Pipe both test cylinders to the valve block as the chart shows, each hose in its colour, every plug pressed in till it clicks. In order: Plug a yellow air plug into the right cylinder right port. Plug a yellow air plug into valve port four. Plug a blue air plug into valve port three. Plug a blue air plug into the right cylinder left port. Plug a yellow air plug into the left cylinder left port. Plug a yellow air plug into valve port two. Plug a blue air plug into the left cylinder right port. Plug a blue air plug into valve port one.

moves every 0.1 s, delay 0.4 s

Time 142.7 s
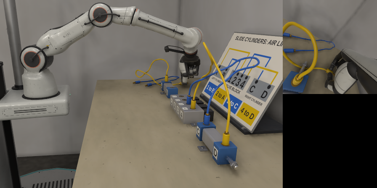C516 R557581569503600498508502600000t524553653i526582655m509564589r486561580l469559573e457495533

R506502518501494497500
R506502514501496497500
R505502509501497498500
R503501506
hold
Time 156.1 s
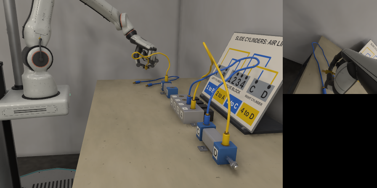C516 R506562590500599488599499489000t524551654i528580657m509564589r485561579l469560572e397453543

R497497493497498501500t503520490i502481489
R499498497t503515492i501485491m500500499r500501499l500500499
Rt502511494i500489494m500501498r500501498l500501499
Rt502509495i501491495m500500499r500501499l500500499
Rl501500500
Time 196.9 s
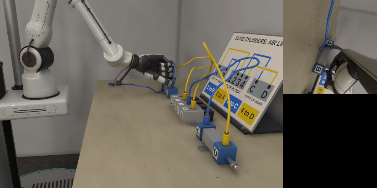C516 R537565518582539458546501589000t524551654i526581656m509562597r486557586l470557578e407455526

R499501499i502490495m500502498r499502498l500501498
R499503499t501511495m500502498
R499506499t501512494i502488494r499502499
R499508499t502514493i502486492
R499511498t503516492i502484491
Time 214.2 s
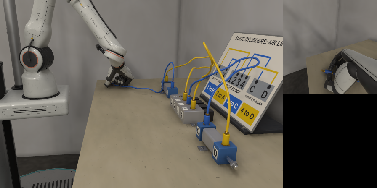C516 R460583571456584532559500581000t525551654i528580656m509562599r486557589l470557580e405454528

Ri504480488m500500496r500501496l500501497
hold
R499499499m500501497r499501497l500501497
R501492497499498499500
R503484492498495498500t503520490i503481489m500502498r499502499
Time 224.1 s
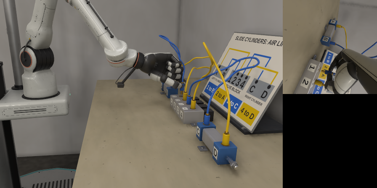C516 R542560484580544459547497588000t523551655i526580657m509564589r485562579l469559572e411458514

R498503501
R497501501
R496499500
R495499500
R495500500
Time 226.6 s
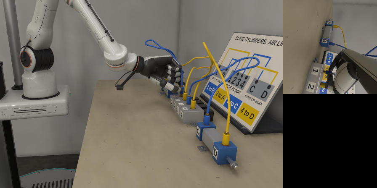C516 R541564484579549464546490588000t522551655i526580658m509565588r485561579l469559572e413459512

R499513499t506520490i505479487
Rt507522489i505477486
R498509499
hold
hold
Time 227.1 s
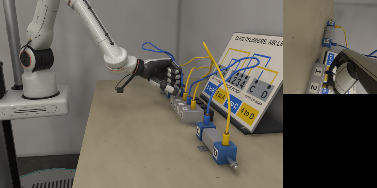C516 R541567484580548464546490588000t521552654i526581658m509565589r485561579l469559572e415460511

R499499499
R499495499r500500501
R499494499t505515492i503484490m500498504r500499502l501499502
R499494499500500499500t504503497i501497495m500499508r500497509l501498504
Rt502494500i499507498m500497512r500498509l501497511
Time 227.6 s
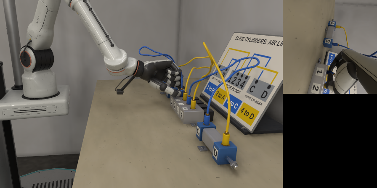C516 R541568484579549464547490588000t521552655i526581658m509565589r485561579l469559572e415461511

Rt502492501i499508499m500499508r500498506l501498507
Rt500491501i499508500r500499504l501499506
Rt500496500i499504501m499500503r500499505l501500505
Rt500500499i500501500m499500503r500499506l501500506
Rt500501500m500500503r500500507l501500506
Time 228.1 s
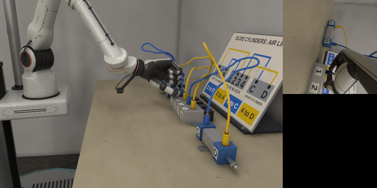C516 R541567484579549464546490588002t524550654i525584656m509562599r486559588l469556579e415460511

Ri500498500m500500503r500499506l500500501
Rl500500498
Ri500499500r500500501
Rr500500501
Rm500501501r500499500
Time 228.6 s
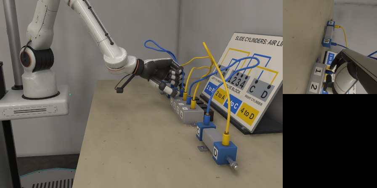C516 R541567483580549464546490588010t524544655i525590656m509561603r486557596l470556588e415460511

R493498503r500500499
R485497507r500500499
R476492511r500500498
R469489514r500500498
R467483515r500500498
R468479514r500501498
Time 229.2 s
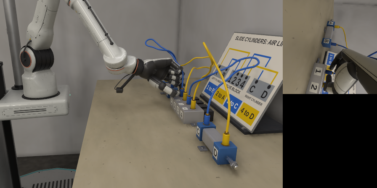C516 R539566484580549464546490588010t524545655i525589657m509562605r486556598l470556585e412459512

R472473512r500501498
R476470511r500501498
R482472508
R488477505
R494487503
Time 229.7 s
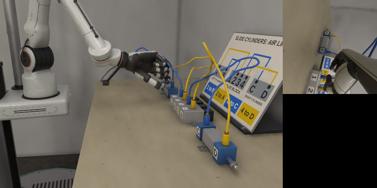C516 R525559491580548464546490588010t524545655i525589657m509562606r486556595l470556585e398453520

R499495501
R500499500
hold
Rt500499500i500501500
R498500494t500496500i499503500
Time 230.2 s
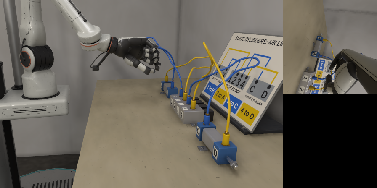C516 R516547495580548464546490588010t524545655i525589657m509562606r486557594l470556585e382451529

R495500486
R491499475
R488499465i500501500
R486500458
R485500455
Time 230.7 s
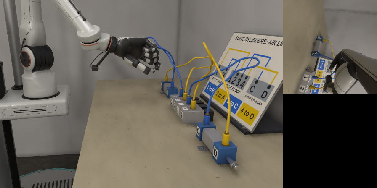C516 R516547493579549464547490588013t524542655i524591657m509562606r486557594l470556585e382451529

R486500460
R489500468
R494500480
hold
R499499499
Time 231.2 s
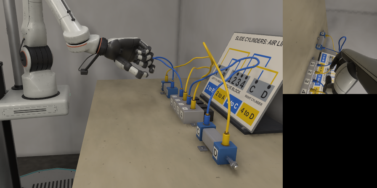C516 R508546473580548464546489588015t524541655i524592657m509562606r486557594l470556585e387451524

R499499501
hold
hold
hold
hold
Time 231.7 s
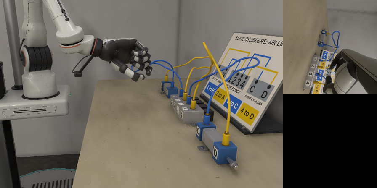C516 R506547466579549464546490588015t524541655i524593657m509562606r486557594l470556585e389452521

hold
hold
hold
hold
hold
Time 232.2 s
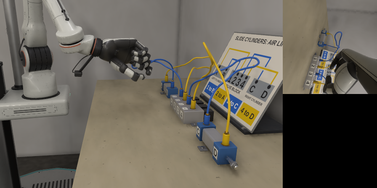C516 R506547466579549464547490588015t524541655i524593657m509562606r486557594l470556585e388452521

hold
hold
hold
hold
hold
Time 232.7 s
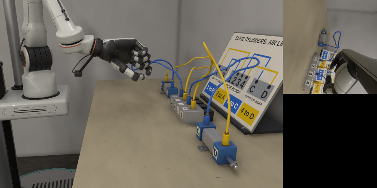C516 R506547466579549464547490588015t524541655i524593657m509562606r486557594l470556585e388452521

hold
hold
hold
hold
hold
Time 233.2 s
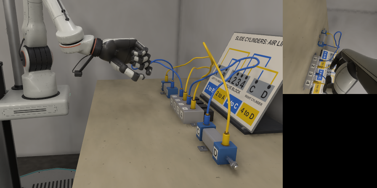C516 R506547466579549464547490588015t524541655i524593657m509562606r486557594l470556585e388452521

hold
hold
hold
hold
hold
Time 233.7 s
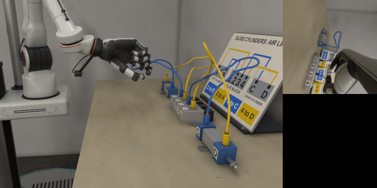C516 R506547466579549464547490588015t524541655i524593657m509562606r486557594l470556585e388452521

done
